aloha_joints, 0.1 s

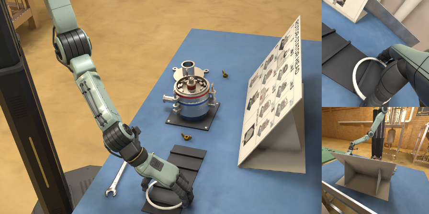R joints 81 25 44 35 -47 -63, 271 -568 21, 0 0 -100, 80 -60 0, 115, tips 20 -18 144, 28 131 147, 5 129 148, -16 125 145. Torso joints 840. Base. Camera 56 -1491 1110, 19 76 -62, 95 -31 -9
[1.413, 0.444, 0.770, 0.615, -0.812, -1.105, 1.00, 0.020, -0.018, 0.144, 0.028, 0.131, 0.147, 0.005, 0.129, 0.148, -0.016, 0.125, 0.145, 0.840, 0.000, 0.000, 0.000]

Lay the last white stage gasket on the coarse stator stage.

[1.402, 0.395, 0.914, 0.556, -0.888, -1.008, 0.99, 0.019, -0.014, 0.145, 0.027, 0.125, 0.149, 0.005, 0.127, 0.148, -0.016, 0.125, 0.145, 0.840, 0.000, 0.000, 0.000]
